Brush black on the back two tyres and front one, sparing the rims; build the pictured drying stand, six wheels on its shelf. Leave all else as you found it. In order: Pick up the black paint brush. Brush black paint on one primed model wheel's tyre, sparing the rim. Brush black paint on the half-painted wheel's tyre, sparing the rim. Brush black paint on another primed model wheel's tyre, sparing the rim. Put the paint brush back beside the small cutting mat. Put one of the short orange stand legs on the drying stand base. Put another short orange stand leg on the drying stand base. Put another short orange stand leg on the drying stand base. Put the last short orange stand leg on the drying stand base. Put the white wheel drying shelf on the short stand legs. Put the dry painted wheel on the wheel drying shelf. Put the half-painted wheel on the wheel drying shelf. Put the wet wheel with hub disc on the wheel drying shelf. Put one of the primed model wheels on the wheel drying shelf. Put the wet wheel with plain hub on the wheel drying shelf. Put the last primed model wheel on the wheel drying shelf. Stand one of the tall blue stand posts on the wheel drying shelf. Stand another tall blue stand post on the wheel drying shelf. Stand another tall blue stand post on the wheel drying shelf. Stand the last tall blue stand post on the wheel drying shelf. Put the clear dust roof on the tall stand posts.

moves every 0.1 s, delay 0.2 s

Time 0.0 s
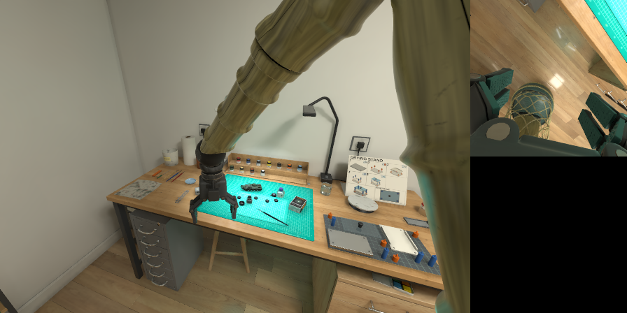C522 R484601372500600500599500516112e538466298

hold
B504500496
B515500486
B529499472
R501502503 B542499461
R502501502 B551498454
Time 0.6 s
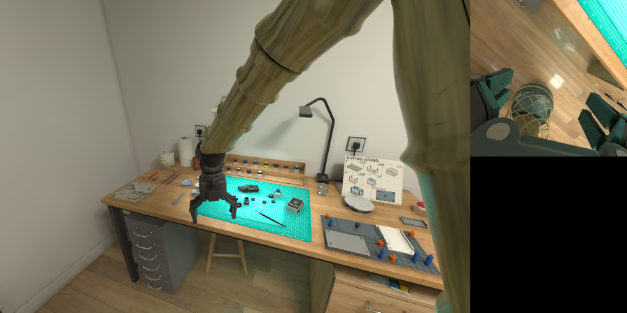C522 R484600372500600501599500516112e538466299

B555497447
R501500500 B556497447
B553498453
B546498460
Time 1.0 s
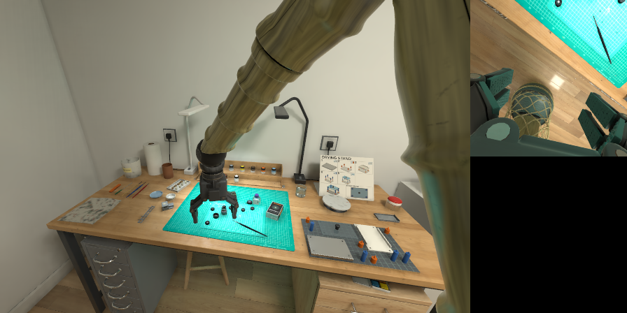C522 R484601372500600500599500516112e537466295

B533499469
B519500483
R498498497
hold
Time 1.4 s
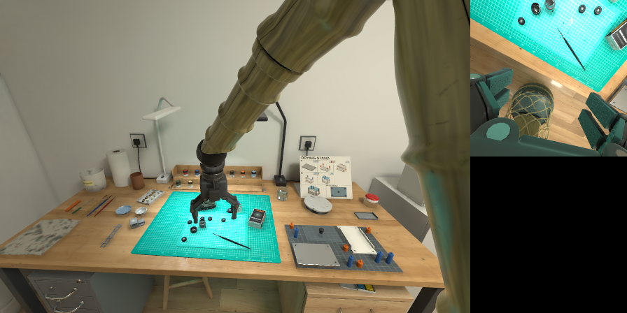C523 R484601372499600500599501516112e538466296

hold
hold
hold
hold
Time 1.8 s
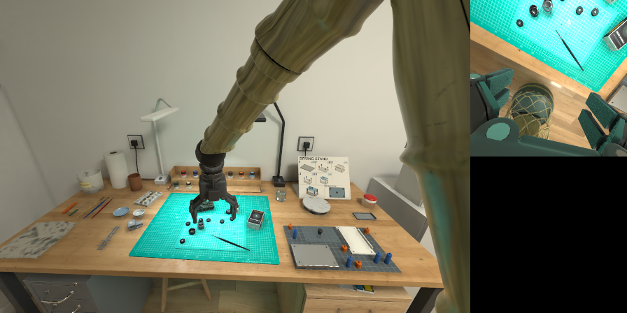C522 R484601372500600500599500516112e538466298

R499500500500502500500
R500502502500505500500e500501503
R500504504500507500500e501502505
R501505505500509500500e500503505
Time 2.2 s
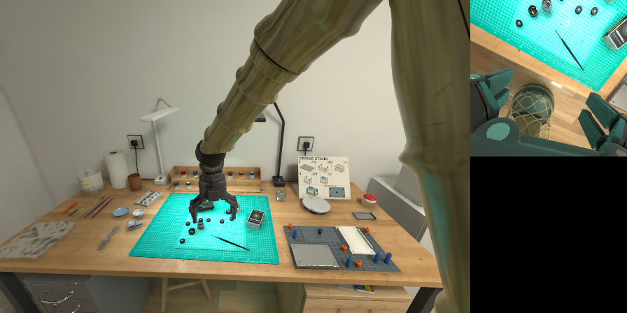C522 R484601372499600500599500514112e537466298

R501505505500511500500e499503506
R500506506500513500500e499504507
R500508507500515500500e499505509
R501509508500517500500e499506510
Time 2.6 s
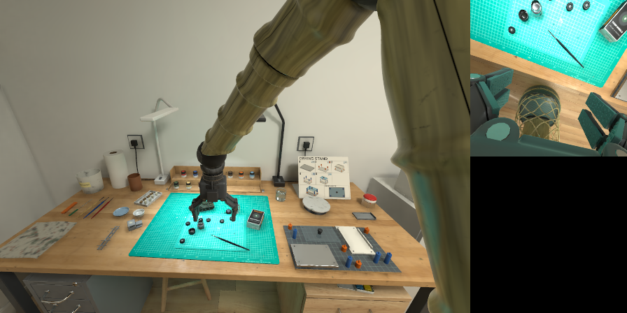C522 R484603375499600500600501499112e537467300

R501509509500520500500e499506510
R501510509500521500500e499506511
R502512509500522500500e499507512
R502513510500523500500e499508512
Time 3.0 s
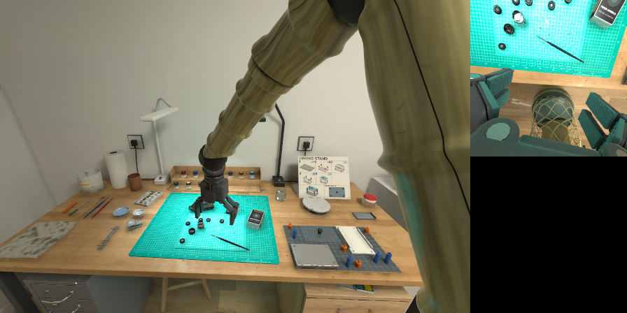C522 R484607378499600500596501470112e537470305

R502513511500524500500e498508513
R502513511500525500500e498508513
R502514511501526500500e498509513
R502515510501526500500e499510513
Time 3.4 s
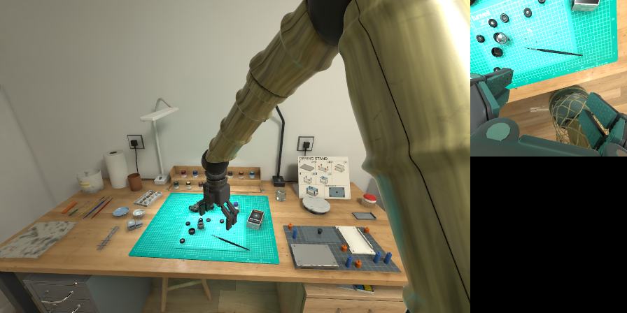C522 R485613382499600500582500442112e536473310

R502514510500526500500e499510513
R503515510500526500500e498510514
R503515510500525500500e498510513
R503515510500525500500e498510513
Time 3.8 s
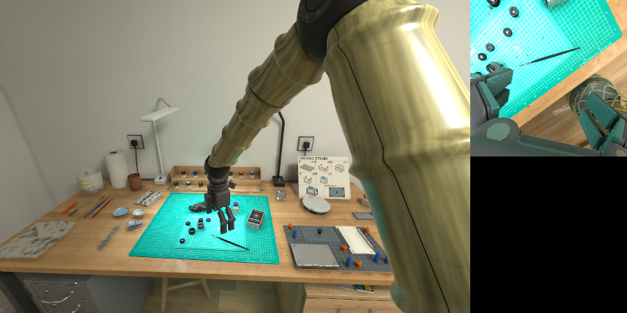C522 R486620388499600500547500412112e535478316

R503515509500525499500e498510512
R502514509501523499500e498509511
R502513508501522500500e499509510
R503512507500520500500e499508509
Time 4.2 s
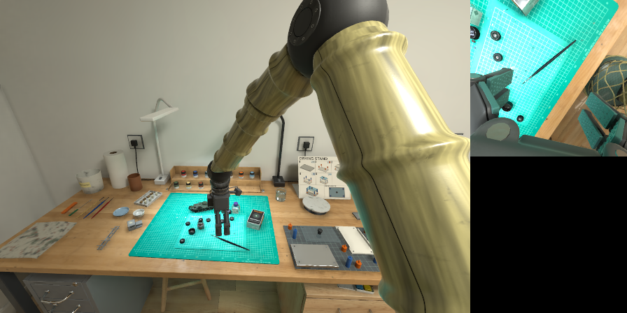C522 R488627392500600499510499401112e534482322

R503512506500518500500e499508509
R502511506501517500500e499507508
R502509505501515500500e499507507
R502508504500513500500e499506506
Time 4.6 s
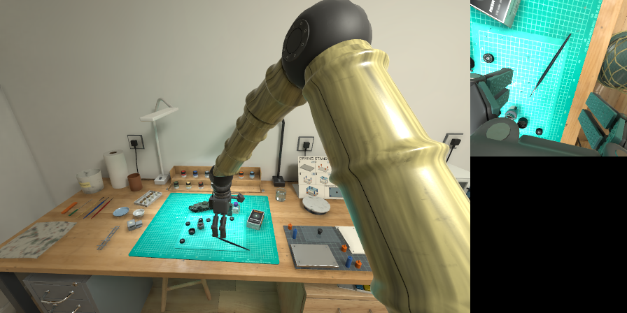C522 R489632395499600500479500402112e534486327

R501507504500511500500e499505505
R501505503500509499500e499504504
R501504502500506499500e500503503
R500502501500504500500
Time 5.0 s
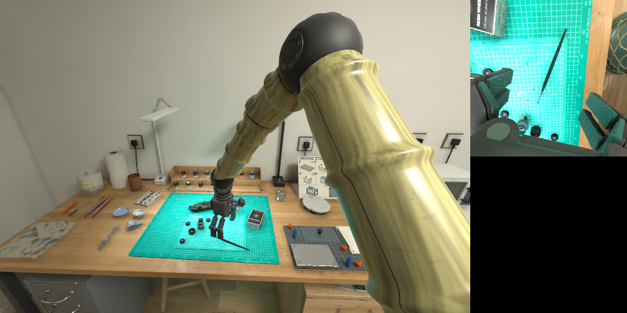C522 R489636397500600500461500408112e533489330

R500501500
hold
hold
R500500500
hold
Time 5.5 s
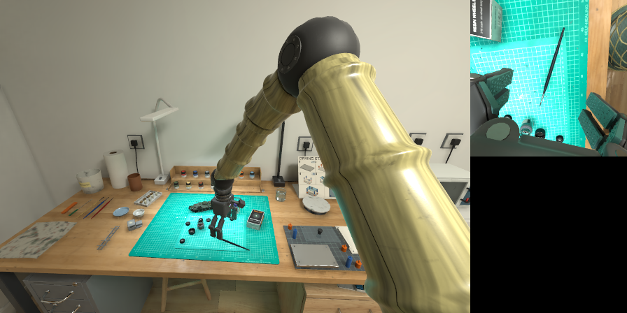C522 R490637398500600500456500410112e533490331

R500500500500500500460
R500500500500500500460
R500500500500500500460
R500500500500500500460
R500499500500500500460
